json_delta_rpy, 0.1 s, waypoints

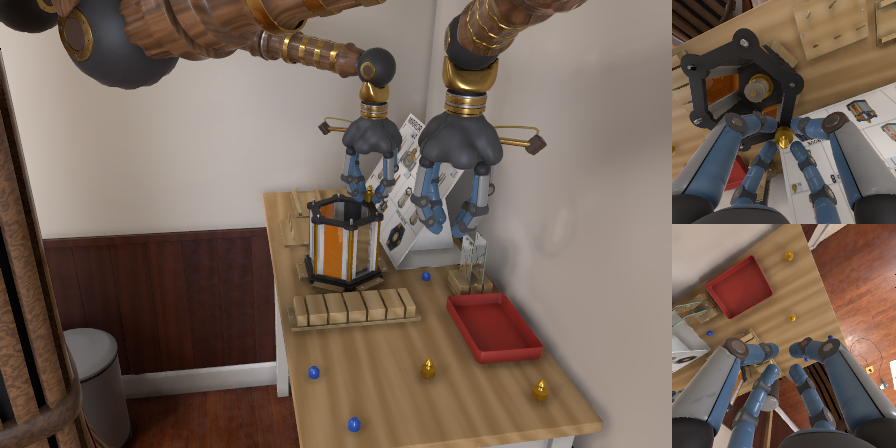R 535 -350 298, 0 0 -100, -98 20 1, 29, tips 0 -24 179, 24 0 179, 0 24 179, -24 0 179. L 685 18 184, 0 0 -100, 5 100 0, 35, tips 0 27 179, 27 0 179, 1 -28 179, -27 0 179. Camera -123 -893 694, 55 71 -44, 80 -60 3

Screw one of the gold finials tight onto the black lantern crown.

{"right": {"position": {"x": 0.3, "y": 0.4, "z": -0.2}, "thumb": {"thumb_x": 0.0, "thumb_y": -0.5, "thumb_z": -0.4}, "index": {"index_x": -0.1, "index_y": -0.1, "index_z": 0.0}, "middle": {"middle_x": 0.0, "middle_y": 0.2, "middle_z": 0.1}, "ring": {"ring_x": -0.7, "ring_y": -0.2, "ring_z": -0.7}}, "left": {"position": {"x": -0.2, "y": -1.1, "z": -0.6}, "rotation": {"roll": -0.2, "pitch": -0.1, "yaw": 44.1}, "thumb": {"thumb_x": 0.0, "thumb_y": -0.3, "thumb_z": -0.5}, "index": {"index_x": 0.4, "index_y": -0.4, "index_z": -0.3}, "middle": {"middle_x": 0.0, "middle_y": -0.1, "middle_z": 0.0}, "ring": {"ring_x": -0.1, "ring_y": 0.0, "ring_z": 0.0}}}
